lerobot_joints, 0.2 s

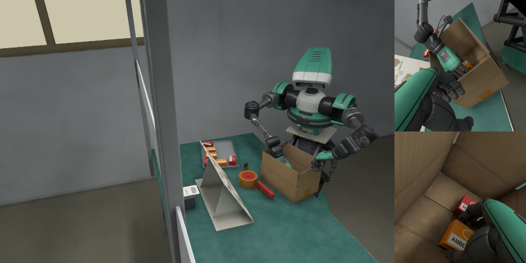R joints 94 12 -98 72 103 -53 -18, 517 102 49, -12 -9 -99, 26 96 -12, 41, tips 16 18 125, 21 74 125, 4 74 125, -13 73 122, -27 71 109. L joints 90 40 -51 47 101 -114 -90, 567 322 218, 1 0 -100, 25 97 0, 40, tips 15 -19 124, 21 -74 126, 4 -74 125, -12 -75 121, -27 -77 110. Torso joints 221. Base. Camera 1767 699 1021, -62 -64 -45, -70 71 -5
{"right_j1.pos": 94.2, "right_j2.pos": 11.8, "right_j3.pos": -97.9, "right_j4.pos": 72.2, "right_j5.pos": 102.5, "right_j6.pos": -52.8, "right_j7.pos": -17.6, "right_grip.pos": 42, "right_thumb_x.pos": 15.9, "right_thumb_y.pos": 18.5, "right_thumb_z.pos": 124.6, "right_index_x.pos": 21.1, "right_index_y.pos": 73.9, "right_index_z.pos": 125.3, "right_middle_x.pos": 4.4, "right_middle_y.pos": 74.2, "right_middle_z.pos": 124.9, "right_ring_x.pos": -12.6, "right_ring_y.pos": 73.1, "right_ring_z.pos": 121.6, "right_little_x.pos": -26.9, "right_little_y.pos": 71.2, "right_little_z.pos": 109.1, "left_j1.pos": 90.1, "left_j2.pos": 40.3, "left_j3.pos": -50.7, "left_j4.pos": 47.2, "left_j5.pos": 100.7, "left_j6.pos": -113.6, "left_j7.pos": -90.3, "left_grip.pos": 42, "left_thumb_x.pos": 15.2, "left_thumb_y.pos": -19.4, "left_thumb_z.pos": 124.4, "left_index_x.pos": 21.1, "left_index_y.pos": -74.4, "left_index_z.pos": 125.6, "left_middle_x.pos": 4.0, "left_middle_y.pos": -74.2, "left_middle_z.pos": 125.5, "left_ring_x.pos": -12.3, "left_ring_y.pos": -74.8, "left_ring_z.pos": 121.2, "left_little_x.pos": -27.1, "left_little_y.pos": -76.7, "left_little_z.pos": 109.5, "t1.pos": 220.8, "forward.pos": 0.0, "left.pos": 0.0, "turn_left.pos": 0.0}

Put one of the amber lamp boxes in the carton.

{"right_j1.pos": 92.0, "right_j2.pos": 11.4, "right_j3.pos": -98.4, "right_j4.pos": 71.2, "right_j5.pos": 101.1, "right_j6.pos": -51.0, "right_j7.pos": -18.5, "right_grip.pos": 27, "right_thumb_x.pos": 15.2, "right_thumb_y.pos": 33.4, "right_thumb_z.pos": 122.1, "right_index_x.pos": 20.7, "right_index_y.pos": 65.3, "right_index_z.pos": 123.4, "right_middle_x.pos": 4.6, "right_middle_y.pos": 71.7, "right_middle_z.pos": 124.2, "right_ring_x.pos": -12.0, "right_ring_y.pos": 71.1, "right_ring_z.pos": 121.7, "right_little_x.pos": -26.6, "right_little_y.pos": 70.4, "right_little_z.pos": 109.1, "left_j1.pos": 90.1, "left_j2.pos": 40.3, "left_j3.pos": -50.7, "left_j4.pos": 47.3, "left_j5.pos": 100.7, "left_j6.pos": -113.6, "left_j7.pos": -90.3, "left_grip.pos": 42, "left_thumb_x.pos": 15.1, "left_thumb_y.pos": -19.7, "left_thumb_z.pos": 124.4, "left_index_x.pos": 21.0, "left_index_y.pos": -74.8, "left_index_z.pos": 125.6, "left_middle_x.pos": 4.1, "left_middle_y.pos": -74.7, "left_middle_z.pos": 125.5, "left_ring_x.pos": -12.3, "left_ring_y.pos": -74.9, "left_ring_z.pos": 121.2, "left_little_x.pos": -27.2, "left_little_y.pos": -76.8, "left_little_z.pos": 109.5, "t1.pos": 220.8, "forward.pos": -0.1, "left.pos": 0.0, "turn_left.pos": 0.0}
